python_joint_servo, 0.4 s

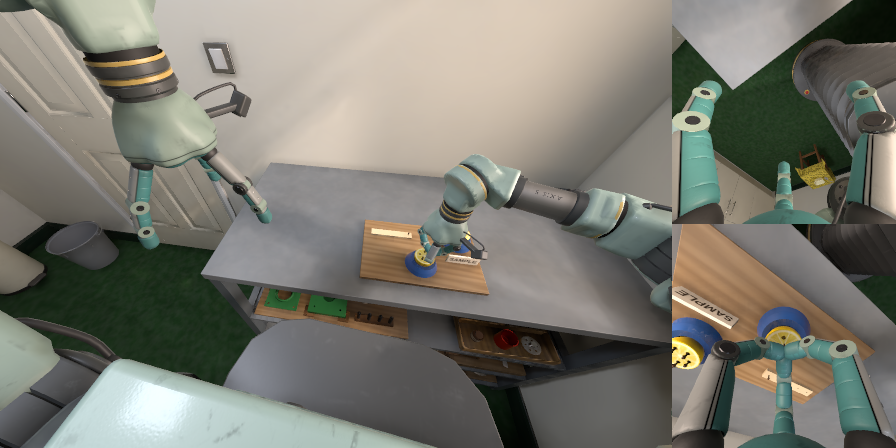R joints 85 35 -91 105 -128 105 118, 484 -152 939, 0 1 -100, -14 99 1, 0, tips 0 -6 133, 7 4 133, -7 4 132. L joints -17 131 49 130 -75 99 -60, 295 245 1206, 0 0 -100, 0 -100 0, 142, tips 0 82 147, 71 -41 147, -71 -41 147. Torso joints 394. Base. Camera 102 17 1428, 66 15 -74, 22 -98 0
right.servo_j([1.487, 0.617, -1.584, 1.828, -2.238, 1.841, 2.058])
right.gripper.move(0.000)
right.move_thumb(0.000, -0.006, 0.133)
right.move_index(0.007, 0.004, 0.133)
right.move_middle(-0.007, 0.004, 0.132)
left.servo_j([-0.303, 2.287, 0.861, 2.264, -1.309, 1.730, -1.041])
left.gripper.move(0.142)
left.move_thumb(0.000, 0.082, 0.147)
left.move_index(0.071, -0.041, 0.147)
left.move_middle(-0.071, -0.041, 0.147)
torso.move(0.394)
base.move(0.000, 0.000, 0.000)

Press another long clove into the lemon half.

right.servo_j([1.482, 0.622, -1.584, 1.835, -2.241, 1.840, 2.068])
right.move_thumb(0.000, -0.002, 0.130)
right.move_index(0.001, -0.001, 0.129)
right.move_middle(-0.001, 0.001, 0.128)
